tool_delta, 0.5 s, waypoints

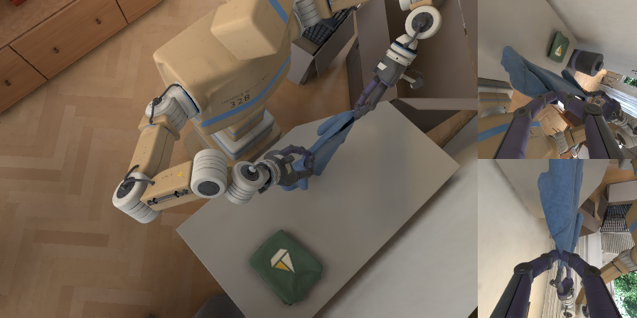R 163 766 224, 70 59 40, -55 9 83, 0, tips 0 -5 147, 0 8 148. L 296 754 340, -40 72 -56, -15 -66 -73, 0, tips 0 7 147, 0 -8 148. Base. Camera 1941, -1 96 28, 100 2 0

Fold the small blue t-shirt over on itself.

R438503511501512498500t500525485i500464476 L517457536492491471500t500474485i500535478
